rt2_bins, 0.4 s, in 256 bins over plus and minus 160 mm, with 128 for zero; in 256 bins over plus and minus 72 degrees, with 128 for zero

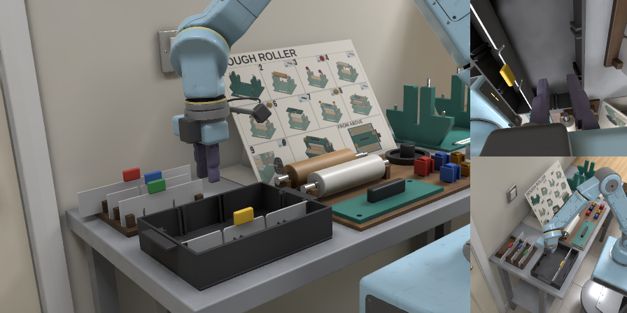R 423 275 975, 0 0 -100, 100 -3 0, 22. Camera -269 733 1231, 78 -57 -27, -60 -80 -6

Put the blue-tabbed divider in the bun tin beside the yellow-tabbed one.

0 218 132 129 128 128 129 177
